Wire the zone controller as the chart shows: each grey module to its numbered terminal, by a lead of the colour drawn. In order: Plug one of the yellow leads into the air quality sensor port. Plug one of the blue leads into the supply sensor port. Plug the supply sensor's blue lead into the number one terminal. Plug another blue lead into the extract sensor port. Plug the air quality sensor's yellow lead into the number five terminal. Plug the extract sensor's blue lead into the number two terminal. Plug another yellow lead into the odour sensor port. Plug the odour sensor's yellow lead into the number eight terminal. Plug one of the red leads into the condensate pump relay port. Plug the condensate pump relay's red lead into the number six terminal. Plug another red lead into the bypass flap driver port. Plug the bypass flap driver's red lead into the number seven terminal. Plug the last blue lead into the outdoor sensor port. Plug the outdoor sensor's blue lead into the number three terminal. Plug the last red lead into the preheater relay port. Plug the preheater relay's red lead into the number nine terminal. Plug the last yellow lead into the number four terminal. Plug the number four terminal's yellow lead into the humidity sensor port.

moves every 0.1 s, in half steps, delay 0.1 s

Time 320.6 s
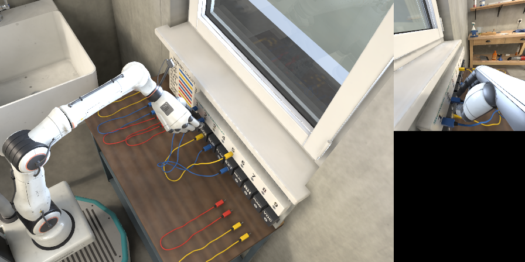C556 R517758440558576530546500411009t521545676i522590678m509561601r486557589l469556582e391715372

R482506481500488500500r500500503
R481508484500490500500m500500502
R488504490500494500500r500500501l501499502
hold
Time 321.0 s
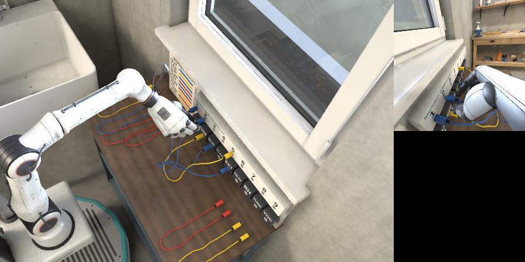C556 R513760437555576534553500415009t521545676i522589678m509562605r486557593l469556583e386713366

hold
Rt501502500i500496500
Rt500504500i500494500
Rt500504500i500494499
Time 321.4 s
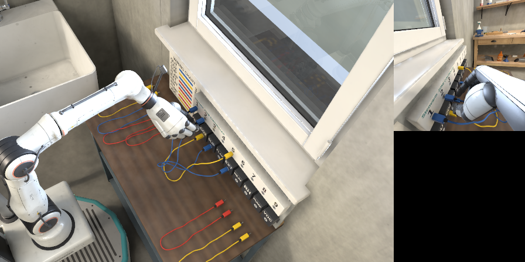C556 R513760437555576534553500415007t521546676i522587679m509562606r486557594l470555585e386713366

Rt500504500i500493499
Rt500504500
Rt500504500i500496500
Rt500504500i500496500
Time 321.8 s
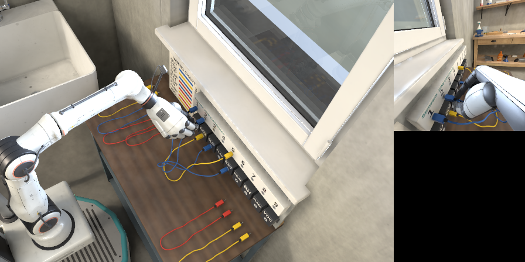C556 R513760437555576534553500415000t521551676i523580678m509562606r486557594l470555585e386713366

Rt500504500i500496500
Rt500499500i500499500
Rt501505498i501495498m500500499r500500499l500500499
Rt501510497i502490497m500500495r500500496l501500497
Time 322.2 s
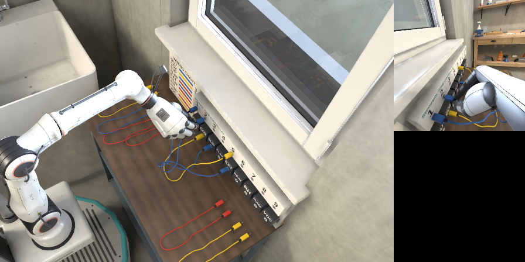C556 R513760437555576534553500415000t521553677i523578678m509562606r486557594l470555585e386713366

Rt501513496i502488496l501501496
Rt501512497m500500495r500500496l501501496
R506496504m500500496r500500496l501501496
R512494508m500500496r500500496
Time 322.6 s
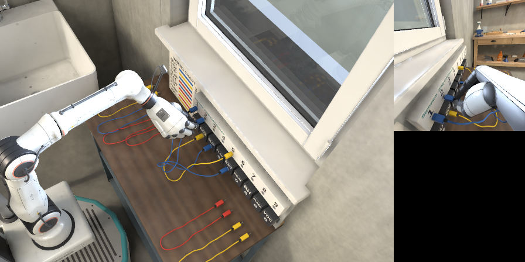C556 R513760437555576534553500415000t521554676i523577678m509562599r486557589l470556580e386713367

R512496510m500500496r500501496l500501497
R513498512m500500496r499501496l500501497
R512500510m500500496r499501496l500501497
R509500507m500500496r500501496l500501497
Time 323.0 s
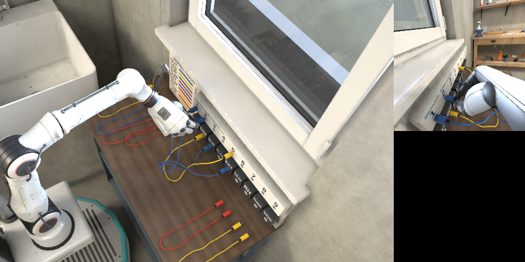C556 R515759438555576534552500415000t519555676i523578678m509562594r486558584l470558576e388714368

R500498500502498499500m500501496r500501497l500501497
R495498493
R495498493m500501498r499502498l500501499
hold
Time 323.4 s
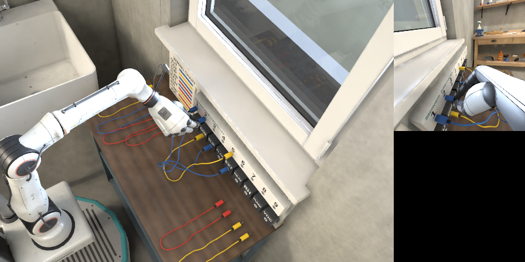C556 R514759437555576535553500415000t520555676i523577678m509563590r486559580l469559572e387713367

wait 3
Rt502509497i502490497m500500501r500501501l501499501
Rt501502498i500497498m500501505r500499505l501499502
Rt501494500i499506500m500498507r500497512l501498506
Rt501492500i499509500m500498513r500499508l501498507
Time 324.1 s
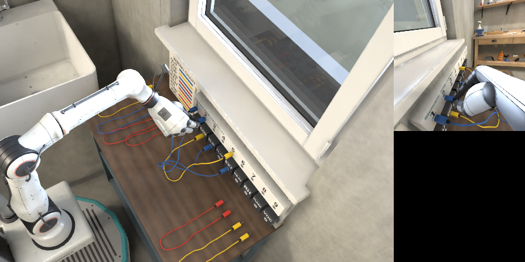C556 R514759437555576535553500415000t521554676i523578678m509564593r486559583l469558574e387713367

Rt500492501i499509500r500500504
Rt500496500i499505500m499500507r500500503l500499502
Rt500499500r500500503l500500502
Rr500500503l500500502
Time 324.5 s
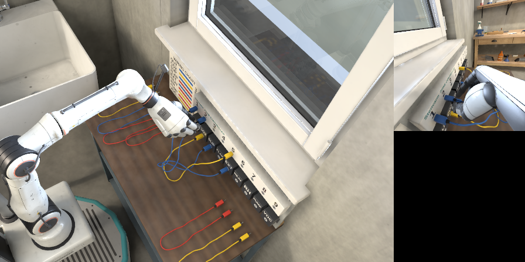C556 R514759437555576535553500415007t521546676i522587678m509562605r486558591l469556580e386713367

Rr500499502l500500502
Rl500500502
Rl501500502
hold
Rl501499501
R493488494t500497500i500503500
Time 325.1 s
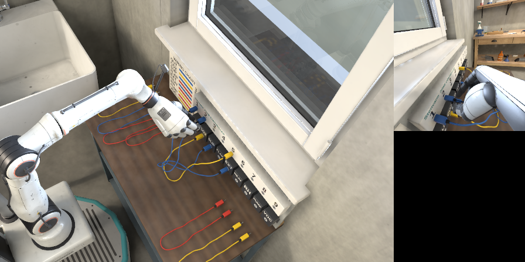C556 R514759437555576535553500415007t521546676i522587678m509562605r486557594l470556584e386713367

R482470486
R478462470t500495500i500505500
R488468456
R507480440t500497500i500504500
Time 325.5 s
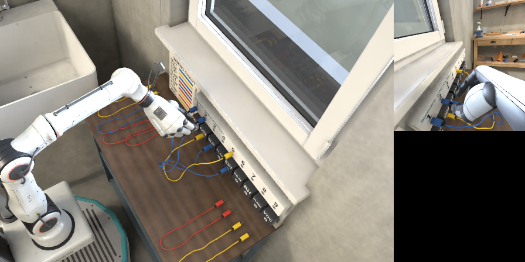C556 R511753431555576535553500415014t521541676i522591678m509562606r486557594l470555584e382713362

R525488424
R533494413498500501500
R535496410t500499500
R536498408i499502500
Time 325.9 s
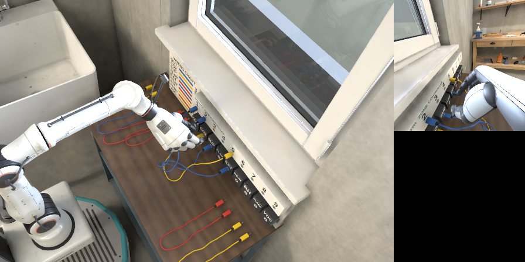C556 R517751414554576535554500416017t521540676i523593678m509562606r486557594l470555584e377712358

R538496407500500500500t500499500
R536496409t500498500i500502500
R536496408
R536498409498502501500
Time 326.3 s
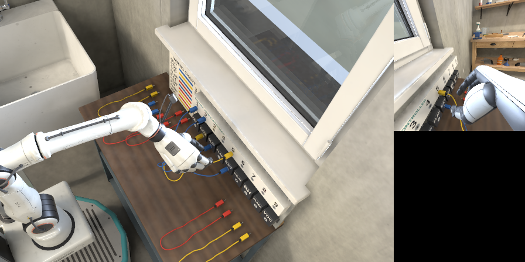C556 R524751394554577535555500416019t521538676i523595678m509562606r486557594l470555584e374713356

R536498409
R536498409t500499500i499502500
R536498409
R538498409t500498500
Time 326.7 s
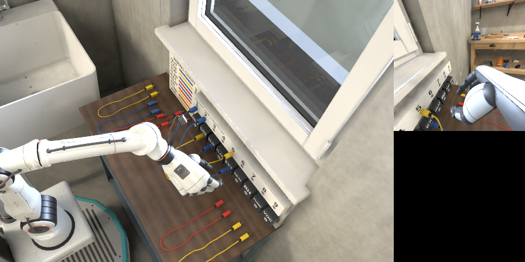C556 R532751374553577535554501416021t521537676i522596678m509562606r486557594l470555584e376712358

R538496409497500499500i500501500
R536496409i500502500
R536498409
R536502414t501499500
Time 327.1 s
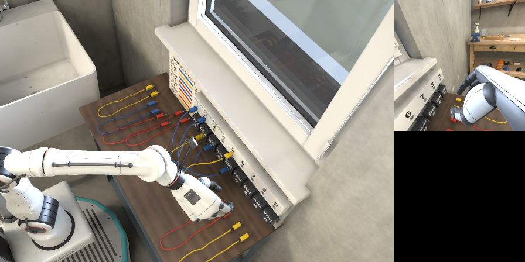C556 R541750352553578535555500417023t521536676i522598678m509562606r486557594l470555584e382713358

R536508418
R530524433t500499500i499501500
R527544453
R522566474498502501500i499500500
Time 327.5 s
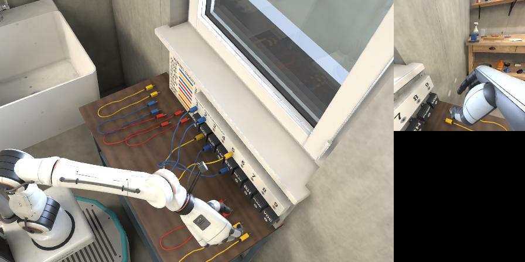C556 R546755340553578535555500417024t521535676i522598678m509562606r486557594l470555584e389713356

R520586490
R517594500
R516596503
R516594503
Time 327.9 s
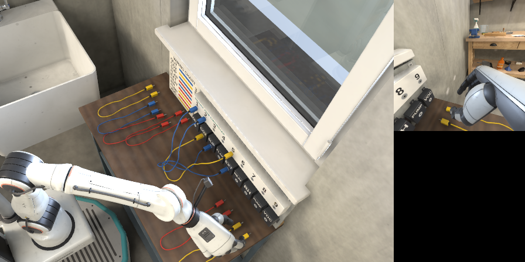C556 R551775338552578534555500416024t521535676i522598678m509562606r486557594l470555584e395714355

R516596503500500500500
R511574502
R505534502
hold
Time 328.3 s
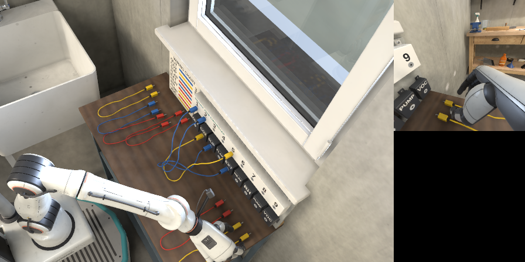C556 R554790339552578534555500417024t521535676i522598678m509562606r486557594l470555584e400715355

hold
hold
hold
hold
R510516505500502500500t500502500i500498500
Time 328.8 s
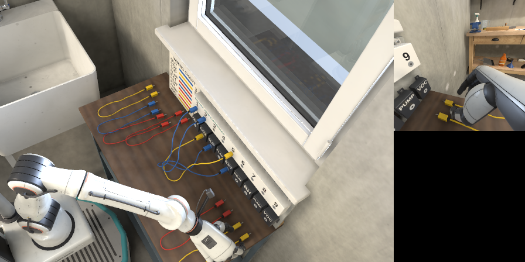C556 R554790339552578534555500416024t521535676i522598678m509562606r486557594l470555584e400715355

R525530510500506500500t500504499i500496499m500500499r500500499
R530536512500508500500t500501500i500499500m500499500r500501500
R525532510t500503500i499497500r500501500
R515528507500504500500t500502501m500500501
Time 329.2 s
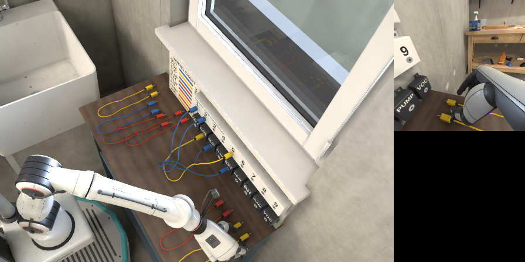C556 R559796340553578532552500414021t521537676i522596678m509561605r486557594l470555584e407718355

R508522505t500503500i500496500
R506520504t500504500i500496500
R505518502499500498500t500504499i501495499m499501499r500500499
R503510501t500501500i500499500m499500500r500499500
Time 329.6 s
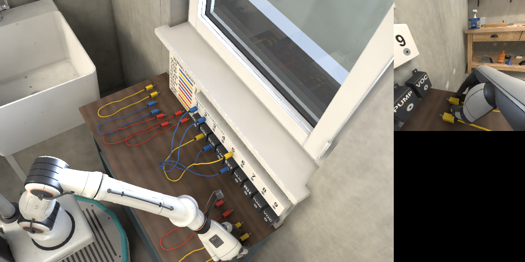C556 R562801341554578531551500414014t522541676i522592678m509561606r486558594l470555584e411719355

Rt499503499i500497499
R500508500t499510497i501489497m501500496r500500496l500501497
Rt500519495i502481495m501500495l501500496
Rt500518495i502483495m501500495r500500496l501501496
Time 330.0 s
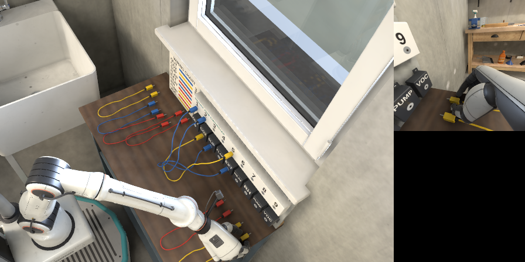C556 R562802342554578532551500414001t524550674i523582675m509562601r486557591l470556582e411719355

Rt499514496i502488496m500500495r500500496l501501496
R497504499t499514496i502487496m500500496r500500496
Rm500500496r500501496l500501497
Rt499515496i502486496m500500496r500501496l500501497
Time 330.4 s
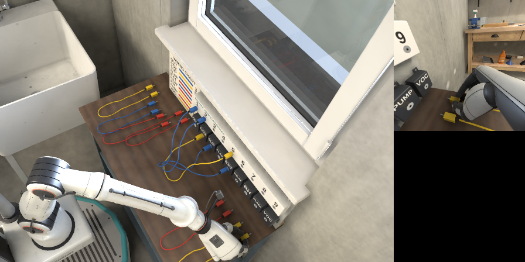C556 R562802342554578531551499414000t524551674i523581676m509562597r486557586l470557578e411719355

Rt499516495i502485495m500500496r500501496l500501497
R498484501m500500496r499501496l500501497
R501448502
R512424510t501517495i503484494m500501497r499502498l500501498
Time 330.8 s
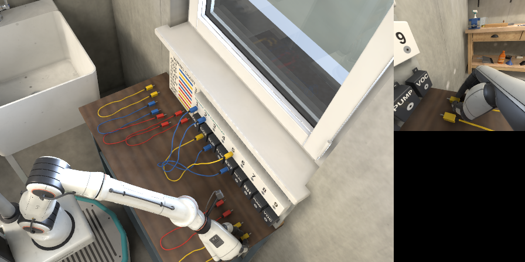C556 R562800342554578531551500414000t523551675i523581676m509562592r486558581l469559574e409719355

R530434527
R539462536
R538482533500498500500m500501499r500502499
R526494518
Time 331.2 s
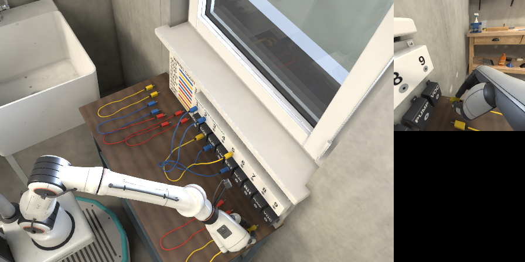C556 R569788347553579531551500414000t523551675i523581676m510563589r486560580l469559572e414720357

hold
Rt501514495i502486495
R497496499t500507498i501493498
Rt500505499i500495499
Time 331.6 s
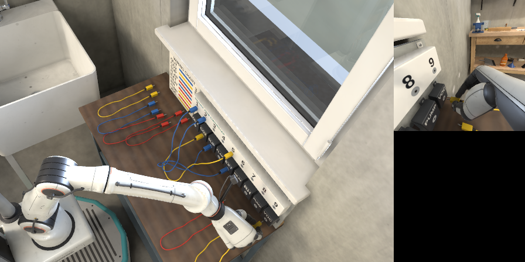C556 R571788349553578532551500414001t523551675i523582676m510564589r486561579l469559572e415721357

R498498501
Ri501493498
Rt500507499
hold
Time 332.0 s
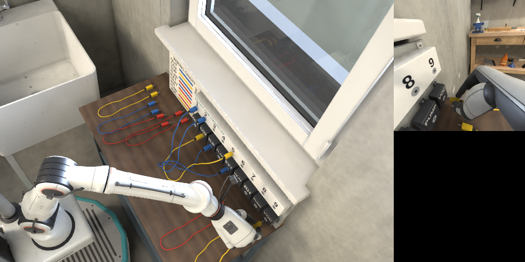C556 R571788349554578532551500414002t523550676i523582677m510564589r486561579l469559572e415721357

hold
hold
Rt501508498i501492498
hold
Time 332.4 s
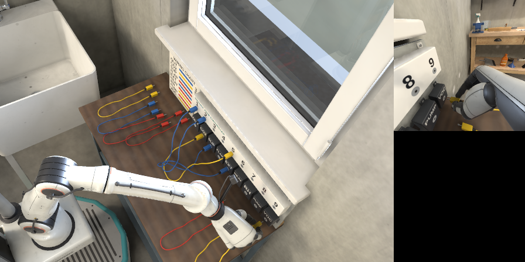C556 R571788349554578532551500414001t523550676i523582677m510564589r486561579l469559572e415721357

hold
hold
R501496504501498497500
R505494509501496497500
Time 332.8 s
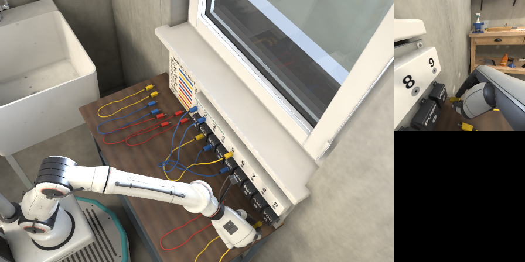C556 R571788349554578532552500414001t523551676i523582677m510564588r486561579l469559572e415721357

hold
R501496502
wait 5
R501498502
R503498503
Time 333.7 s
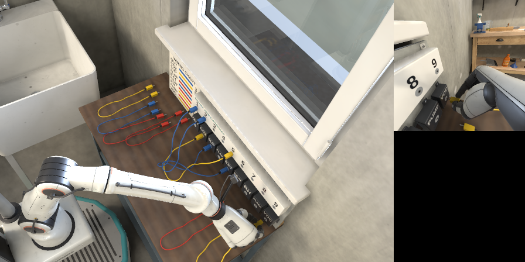C556 R572787350554578533553499415001t523551676i523582677m510564588r486561579l469559572e416721357

R504498505
R504496505
hold
R501498504
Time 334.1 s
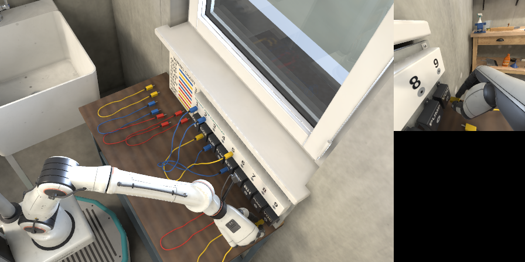C556 R573787351554578533553500415001t523551676i523582677m510564588r486561579l469559572e417722357

R503500503
R504500505t502509497i502490497
R504498505t502511496i502487496
R505498507t503514495i502485495
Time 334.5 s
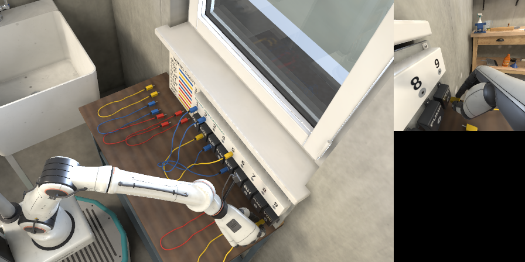C556 R574787351554578533553500415001t523551676i523582678m510564588r486561579l469559572e417722357

Rt503515495i503483494
Rt503517494i503481493
Rt502519493i503479492
hold
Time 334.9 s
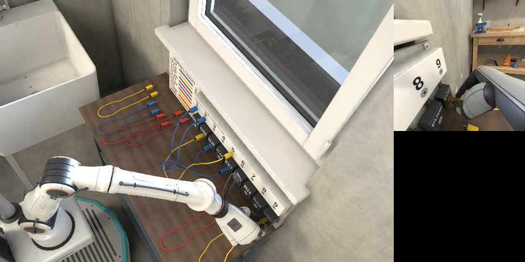C556 R575787352554578533553500415000t523552675i523582677m510564588r486561579l469559572e418722357

Rt502519494
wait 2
R499498503t502516495i503483494
R498498501t502511496i502488496
Rt501504499i501496499
Rt500499500i500501500
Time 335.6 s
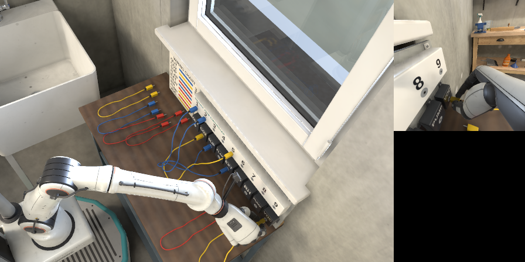C556 R574787351554578533553500415000t524551676i523582677m510564588r486561579l469559572e418722357

R498498501
Rt500498500i500501500
Rt500498500i500502500
Rt500498500
hold
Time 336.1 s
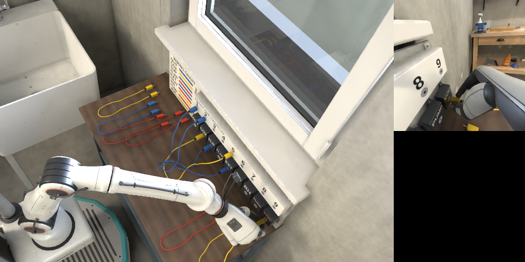C556 R574787352554578533553499415005t523549676i523585678m510564588r486561579l469559572e418722357

R497500499t499498500i499501500m500498504r500498503l501498503
R491502493501500497500t499497500i499502500m500499506r500496505l500498505
R483506489m500497507r500497509l501496505
R478508487t499498500m499500509r500499506l501498507
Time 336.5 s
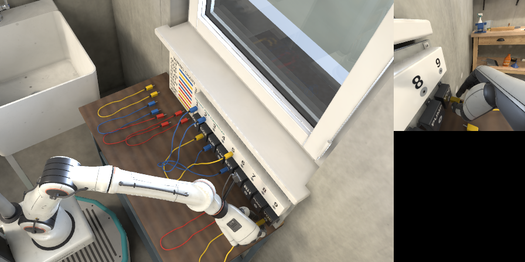C556 R573788351555577533553499415008t523546676i522588678m510562593r486558584l469557576e416721357

R481506488501498497500m499500506r500500503l501500505
R488504492m500500504r500500503l500501504
Rm500500503r500500503l500500503
Rm500500503r500500503
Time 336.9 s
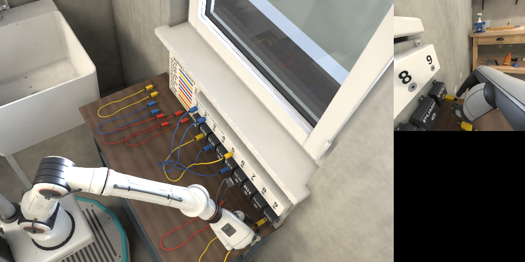C556 R571790349555576534554499416009t522545676i522588678m509561601r486557590l469556583e414720356

Rt499501500i500498500m499501504r500500503
Rt499503500i500496500l501500501
hold
Rt500503500i500496500
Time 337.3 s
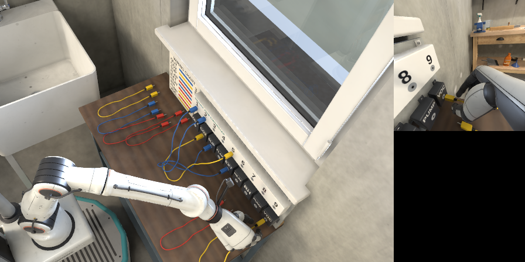C556 R571790349555576534554499416006t521546676i522586678m509562605r486557594l470556585e414720356

Rt500503500i501496500
Ri501496500
Rt500503500i500496500
Ri500496500
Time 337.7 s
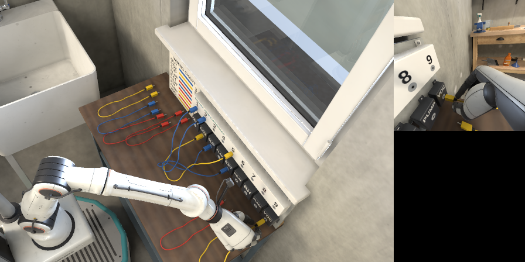C556 R571790349555576534554499416000t521550676i523581678m508562605r486557594l470556585e414720356

Rt500503500i500496500
Rt500503500i501495500
Rt500503501i500499500
Rt500501500i500498499
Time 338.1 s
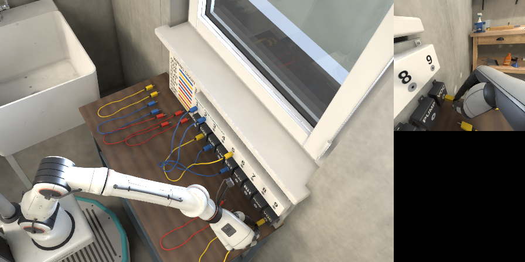C556 R571790349555576534553499415000t521552676i523577679m508562605r486557594l470556585e414720356

Rt500506498i501492497m500500498r500500498l500500498
Rt501510496i502487496m501500495r500500496l501500496
R499498503t501510497r500500496
R504496509t500506498i501492498m500500495r500500496l501501496
